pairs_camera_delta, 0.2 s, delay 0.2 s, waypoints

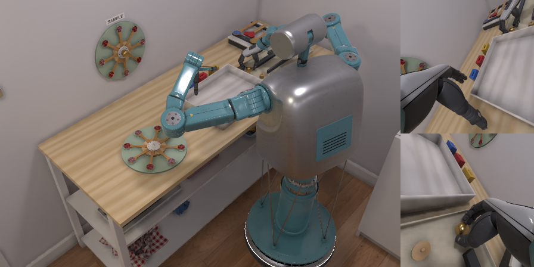R 255 -349 2250, 2 73 69, -98 -11 15, 38, tips 15 20 125, 24 73 125, 6 73 125. L -33 -217 1908, 2 73 68, 24 66 -71, 96, tips 15 12 123, 21 -106 124, 4 -106 125. Base. Camera 2120, -2 -73 -68

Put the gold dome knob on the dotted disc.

R: position x=+0 y=+6 z=+4 grip=-24 thumb thumb_x=+0 thumb_y=+5 thumb_z=+0 index index_x=+0 index_y=-5 index_z=+0 middle middle_x=+0 middle_y=-5 middle_z=+0 | L: position x=+0 y=+0 z=-1 rotation rx=+0.1 ry=-0.1 rz=+0.1 | base forward=+0 left=+1 turn_left=+0.0
